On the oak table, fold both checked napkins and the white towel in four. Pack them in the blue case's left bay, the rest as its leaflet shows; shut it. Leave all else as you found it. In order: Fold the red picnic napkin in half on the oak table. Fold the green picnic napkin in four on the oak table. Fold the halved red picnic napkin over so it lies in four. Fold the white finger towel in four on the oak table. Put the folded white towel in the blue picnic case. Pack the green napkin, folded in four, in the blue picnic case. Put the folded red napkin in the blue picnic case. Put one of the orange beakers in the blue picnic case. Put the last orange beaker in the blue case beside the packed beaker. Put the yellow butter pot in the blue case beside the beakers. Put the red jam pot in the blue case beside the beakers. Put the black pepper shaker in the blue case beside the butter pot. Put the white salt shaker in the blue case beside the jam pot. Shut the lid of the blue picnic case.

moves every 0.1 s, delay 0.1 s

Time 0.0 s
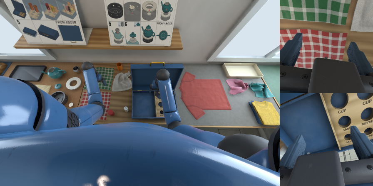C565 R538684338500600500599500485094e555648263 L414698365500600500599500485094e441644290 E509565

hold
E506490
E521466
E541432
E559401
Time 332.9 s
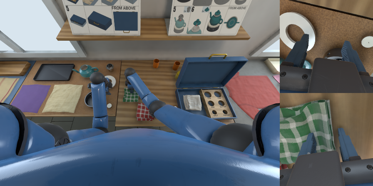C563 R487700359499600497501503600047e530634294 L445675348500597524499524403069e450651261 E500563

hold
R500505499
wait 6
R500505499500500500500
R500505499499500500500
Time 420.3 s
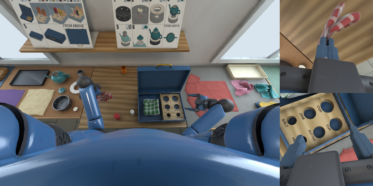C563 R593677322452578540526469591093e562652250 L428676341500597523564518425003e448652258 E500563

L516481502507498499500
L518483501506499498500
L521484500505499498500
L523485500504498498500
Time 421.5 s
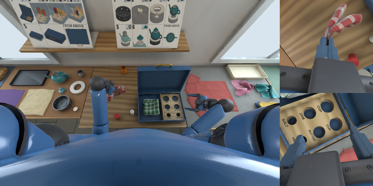C563 R593677322452578541526469591093e562652250 L458661341507592540569524432003e451652252 E500563

L526495498501500498500
L526495498500500498500
L527495497500500498500
L527496497500500497500
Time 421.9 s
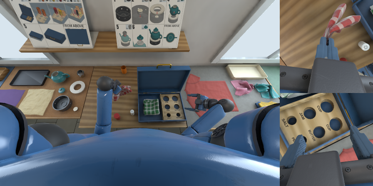C563 R593677322452578541526469591093e562652250 L470659341509591540570523433003e452652253 E500563

L527496497
L528497496500500498500
L528498495501499497500
L527498496
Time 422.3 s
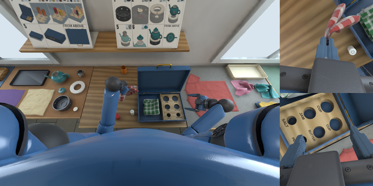C563 R593677322452578540526469591093e562652250 L484658339512590541572520434003e453652254 E500563

L522498497500500498500
L515499498
L508500499
hold
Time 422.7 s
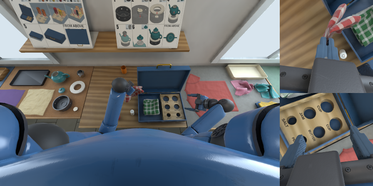C563 R593677322452578541526469591093e562652250 L489657338513590541572519433003e454652256 E500563

hold
hold
hold
hold
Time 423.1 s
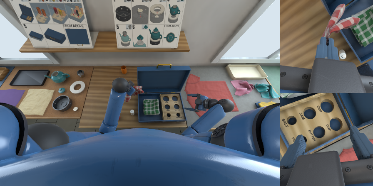C563 R593677322452578541526469591093e562652250 L489657338513590541572519433003e455652256 E500563

hold
hold
L503499498500500499500
L508499497
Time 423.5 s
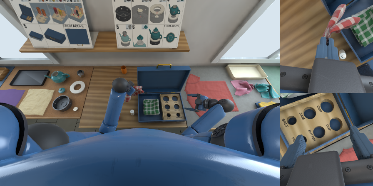C563 R593677322452578540526469591093e562652250 L490657338514590541572519433003e455652255 E500563

L512500495499500499500
L515500494498501499500
L517500494498501498500
L517500494498501498500
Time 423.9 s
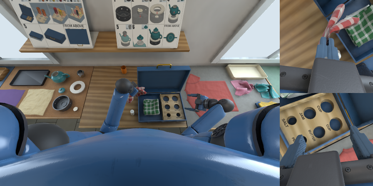C563 R593677322452578541526469591093e562652250 L497658335516591538572516432003e456652256 E500563

L516500494498500498500
L516499493498500498500
L516499493498501498500
L516499493498501498500
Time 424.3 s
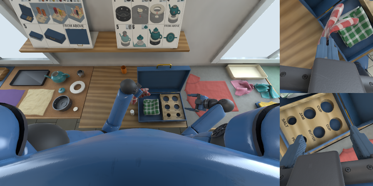C563 R593677322452578541526469591093e562652250 L503657333519592536572512431003e458651258 E500563

L516500493498500498500
L516500493498500499500
L516500493498501499500
L516499493498501498500
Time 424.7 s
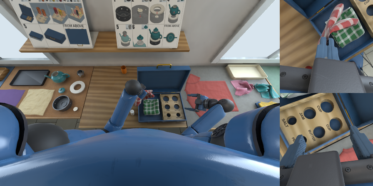C563 R593677322452578541526469591093e562652250 L510657330521592533571509431003e460651259 E500563

L516499493498500498500
L516500492498501498500
L516500492498501498500
L516500492498500498500
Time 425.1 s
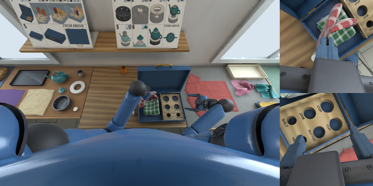C563 R593677322452578541526469591093e562652250 L517657326524592530571505430003e462651260 E500563

L516499492497500499500
L517499491497501499500
L519500490497501498500
L520501490497501498500
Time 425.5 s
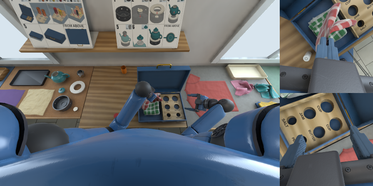C563 R593677322452578540526469591093e562652250 L525657322526593526571500429003e465650261 E500563

L520500489497501499500
L520501489497500499500
L519501489497500498500
L518501489497501498500
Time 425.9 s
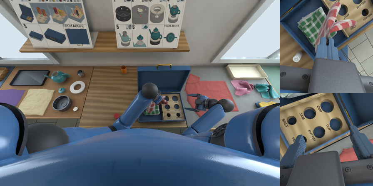C563 R593677322452578541526469591093e562652250 L535658317528594521570495429003e468649263 E500563

L517501490497501498500
L516502491497501499500
L513502492497500499500
L510502494497500498500
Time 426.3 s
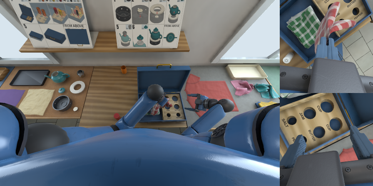C563 R593677322452578541526469591093e562652250 L541659314529594517569491428003e471648263 E500563

L507503496497501498500
L504504498497501499500
L501508499497501500500
L500514499496500501500
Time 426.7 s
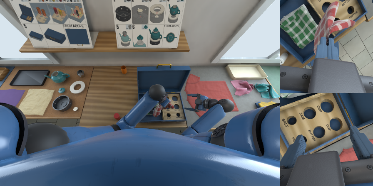C563 R593677322452578541526469591093e562652250 L543661313531594512568487428003e472648264 E500563

L500518499496500501500
L500519500496501501500
L498517501497501501500
L497514503497500501500
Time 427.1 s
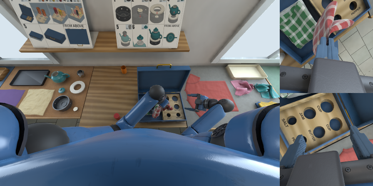C563 R593677322452578541526469591093e562652250 L543669313529595507568484428003e470649263 E500563

L495512505497500501500
L493512507498500501500
L491512508498500501500
L489511510498500501500
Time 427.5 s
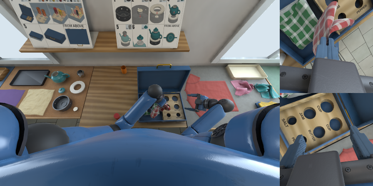C563 R593677322452578541526469591093e562652250 L540675315528596503568482429003e469649264 E500563

L487510512497501501500
L486508513497501501500
L488506511
L492504509499500501500
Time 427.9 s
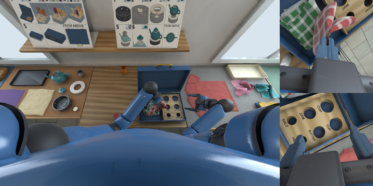C563 R593677322452578541526469591093e562652250 L534679321527596499568480429003e468649266 E500563

L496502504
hold
hold
hold
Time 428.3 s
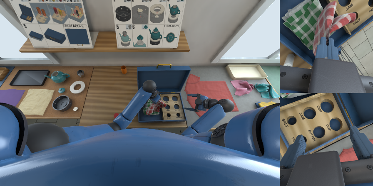C563 R593677322451577541526469591093e562652250 L533679322526597498568481429003e468649266 E500563

hold
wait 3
L498501501
L496504503499500500500
L494507505498500499500
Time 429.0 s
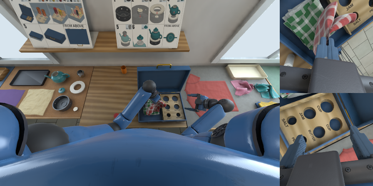C563 R593677322451577541526469591093e562652250 L532680323526596497568480429003e467649267 E500563

L494508507498500499500
L493508507498500500500
L493508507498500500500
L493509507498500500500
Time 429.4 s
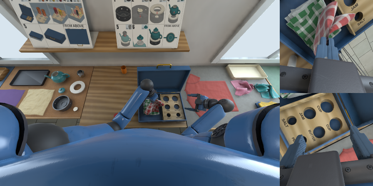C563 R593677322452578541526469591093e562652250 L529684326527596494568477430003e467649268 E500563

L493509507498500500500
L493509506498500499500
L492509506498500499500
L493509506498500500500
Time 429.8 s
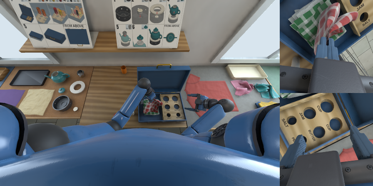C563 R593677322452578541526469591093e562652250 L526688328528596491567474431003e466648269 E500563

L493509507498500500500
L493509507498501500500
L494509507498500499500
L494509507498500499500
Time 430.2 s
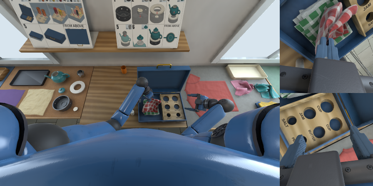C563 R593677322452578541526469591093e562652250 L524692331528595488567472431003e465648271 E500563

L493509506498500499500
L493509506498500499500
L493510506499500498500
L493509506499500498500
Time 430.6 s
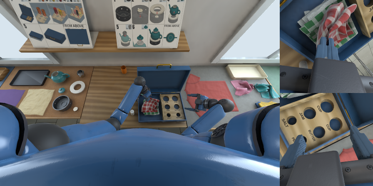C563 R593677322452578541526469591093e562652250 L521696334530594486566469432003e465647273 E500563

L493509506498500499500
L494510506498500499500
L494510506
L494509506499500499500
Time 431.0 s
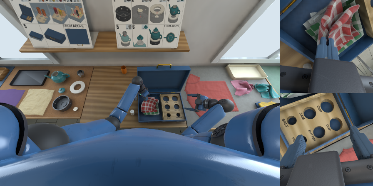C563 R593677322452578541526469591093e562652250 L517701337532593483565466433003e464647275 E500563

L494509507498500498500
L494510507498500498500
L494510505
L495508504499500499500
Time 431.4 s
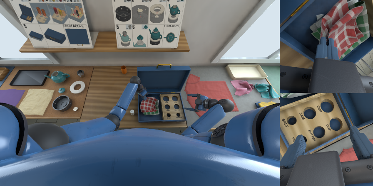C563 R593677322452578541526469591093e562652250 L515705339534592481564463433003e464646277 E500563

L497505504
L498502502
hold
hold
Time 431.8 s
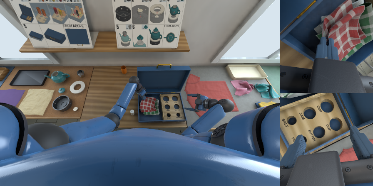C563 R593677322452578541526469591093e562652250 L514707341534592480564462434003e464646279 E500563

hold
L502505499500501502500
L504509499501501504519
L501506502504501508500
L496499505507500511530
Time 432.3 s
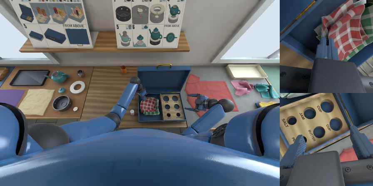C563 R593677322452578540526469591093e562652250 L515709340530594481565465432003e465645279 E500563

L495490504509501510500
L496484501509503508528
L497480499509504505500
L498477497509505503510
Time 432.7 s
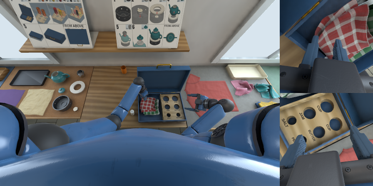C563 R593677322451577540526469591093e562652250 L513703342516599495566486426038e466647275 E500563

L498478495509507503500
L498480493509509504511
L498482490508510505500
L498482488509510505510
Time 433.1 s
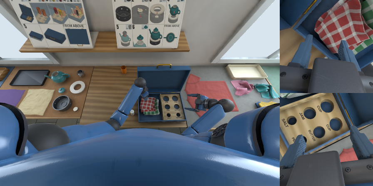C563 R593677322451578540526469591093e562652250 L512695339511599505558498419059e464649268 E500563

L497483485509509504500
L496485483508509504505
L496488485507508503500
L498491489505506502500
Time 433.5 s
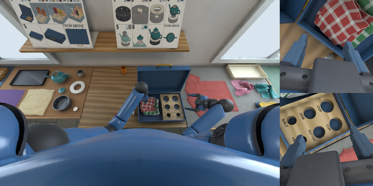C563 R593677322451577540526469591093e562652250 L511688333506598517546512412075e460651260 E500563

L499496494
L499499499501500501500
L500500501
hold
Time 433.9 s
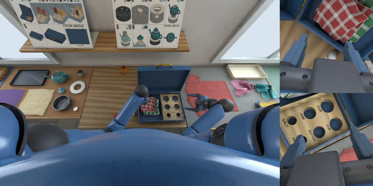C563 R593677322452578541526469591093e562652250 L510686331505598521543517411075e460651258 E500563

hold
hold
hold
L498500500 B500500498
L496500500 B500500496
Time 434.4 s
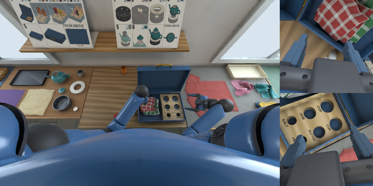C563 R593677322452578541526469591093e562652250 L510686331505598521543517411075e460651259 E500563

L495500500500499500500 B500500493
L494500500500498500500 B500500491
L492500500500498500500 B500499490
L490500499500497500500 B500499488
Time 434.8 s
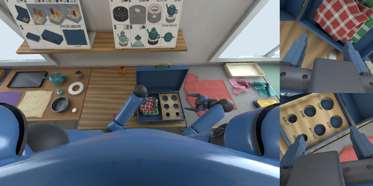C563 R593677322452578540526469591093e562652250 L508686331505598521545516412075e459651257 E500563

L489500499500497500500 B500499486
L487500500500497500500 B501499484
L486499500500497500500 B501499482
L485500499500496500500 B500499481
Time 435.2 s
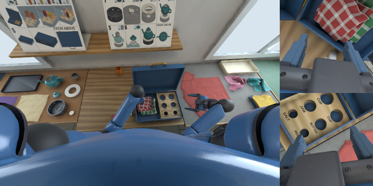C563 R593677322451577541526469591093e562652250 L502686331504598521549516414075e456652255 E500563

L484500499500496500500 B500499480
L484499498500496500500 B500499479
L483499498500495501500 B500498478
L482500498500495501500 B500498477
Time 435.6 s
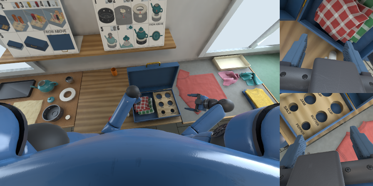C563 R593677322452578541526469591093e562652250 L495686330502598521554516418075e454652252 E500563

L483500498500495500500 B501498477
L483500498500495500500 B501499476
L482500497500496500500 B500499476
L481500496500496500500 B500499476
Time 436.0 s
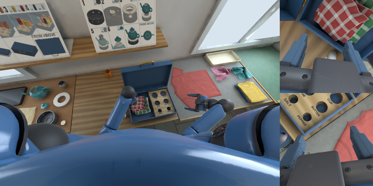C563 R593678322451577540526469591093e561652250 L487686329501598521560516422075e451652248 E500563

L482500496500495500500 B500498477
L483500496500495500500 B501498478
L484500496500496500500 B501499478
L485500496500496501500 B500499479
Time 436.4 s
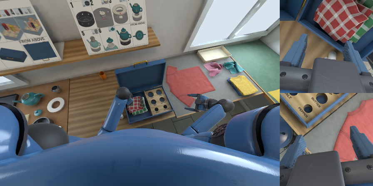C563 R593677322451577541526469591093e561652250 L479686327500598521565516426075e449652245 E500563

L485500497500496501500 B500499480
L485500496500496500500 B500499482
L487499495500497500500 B500499483
L489499496500497500500 B500499484
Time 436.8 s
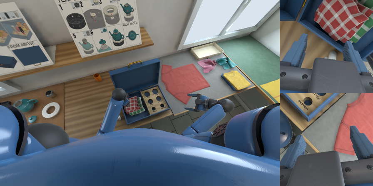C563 R593677322452577541526469591093e562652250 L473686325498598521570516430075e449652241 E500563

L490500497500497500500 B501499486
L492501497500498500500 B501499488
L493500498500498500500 B500499490
L494499498 B500499492
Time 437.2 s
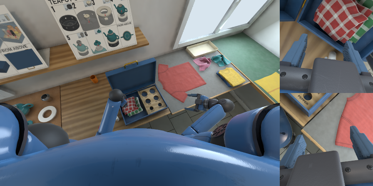C563 R593678322451578540526469591093e562652250 L469686324498598521572516432075e448652238 E500563

L495499498500499500500 B500500494
B500500496
hold
hold
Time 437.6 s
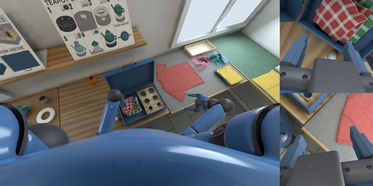C563 R593677322452577541526469591093e562652250 L468686324498598521573516433075e448652238 E500563

L500500500
hold
hold
L493496498501497498500
L484493496503494496503
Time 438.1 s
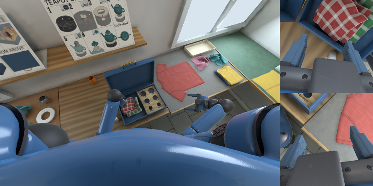C563 R593677322451578540526469591093e562652250 L468686324498598521573516433075e448652237 E500563

L475489494505491494500
L468487494506489493505
L465486497506487493500
L465486499506487492500
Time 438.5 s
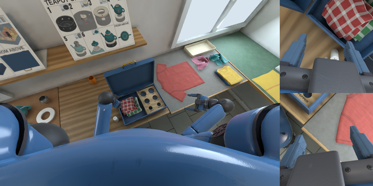C563 R593677322451577541526469591093e562652250 L456681321504596528583513446080e451650229 E500563

L466486502506487492500
L466487503506487493504
L466487505506487493500
L466487507506487493500
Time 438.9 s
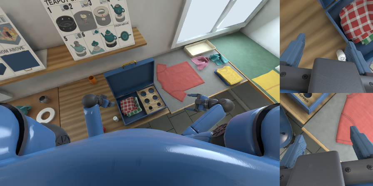C563 R593677322451577541526469591093e562652250 L441675322509592538593506464084e457650229 E500563

L467488508507488494500
L468489509507490495500
L467489512506492497500
L466489516506494499500
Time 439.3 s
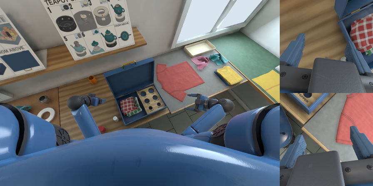C563 R593677322451577541526469591093e562652250 L426670326510587549598500481084e458651236 E500563

L466489520506494500500
L466489522506494500500
L465489525506494500500
L464490528507494500500
